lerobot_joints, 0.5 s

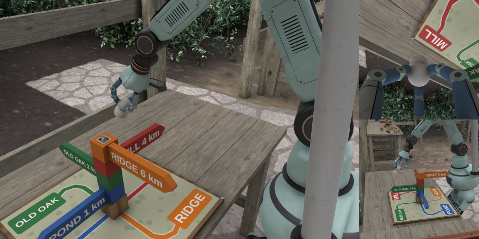R joints -11 15 109 -5 20 -79, 542 100 992, 45 8 -89, -7 100 5, 35, tips 0 -25 146, 21 12 146, -23 13 146. Torso joints 255. Base. Camera -99 651 1434, 51 -68 -52, -80 -60 1
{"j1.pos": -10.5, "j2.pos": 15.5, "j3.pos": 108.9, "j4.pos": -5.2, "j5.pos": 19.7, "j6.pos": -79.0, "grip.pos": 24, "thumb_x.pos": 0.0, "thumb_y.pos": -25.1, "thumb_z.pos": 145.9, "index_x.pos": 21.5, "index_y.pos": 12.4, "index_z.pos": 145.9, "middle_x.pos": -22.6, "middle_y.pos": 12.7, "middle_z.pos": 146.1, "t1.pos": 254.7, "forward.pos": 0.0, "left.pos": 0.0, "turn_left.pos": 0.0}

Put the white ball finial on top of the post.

{"j1.pos": -21.8, "j2.pos": 5.1, "j3.pos": 110.2, "j4.pos": -6.5, "j5.pos": 30.7, "j6.pos": -118.7, "grip.pos": 14, "thumb_x.pos": 0.0, "thumb_y.pos": -5.7, "thumb_z.pos": 136.9, "index_x.pos": -3.7, "index_y.pos": -1.8, "index_z.pos": 131.3, "middle_x.pos": 4.7, "middle_y.pos": -2.5, "middle_z.pos": 130.9, "t1.pos": 254.8, "forward.pos": 0.0, "left.pos": 0.0, "turn_left.pos": 0.0}
